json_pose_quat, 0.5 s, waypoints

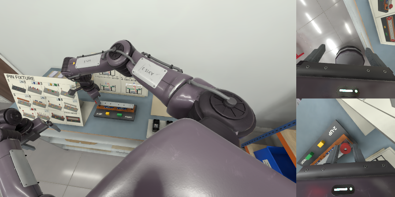R 642 -179 95, 0 0 -100, 100 -8 0, 38. L 621 129 106, 0 0 -100, 0 -100 0, 110. Base. Head -49 52. Camera 107 -58 680, 40 -47 -79, -76 -65 0
{"right": {"position": [0.642, -0.179, 0.095], "rotation": [0.000, 0.734, 0.679, -0.001], "gripper": 0.038}, "left": {"position": [0.621, 0.129, 0.106], "rotation": [0.001, -1.000, 0.000, 0.001], "gripper": 0.110}, "base": [0.000, 0.000, 0.000], "head": [-0.864, 0.903]}

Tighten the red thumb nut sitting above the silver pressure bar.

{"right": {"position": [0.642, -0.179, 0.096], "rotation": [0.000, 0.735, 0.678, -0.001], "gripper": 0.000}, "left": {"position": [0.621, 0.129, 0.107]}}
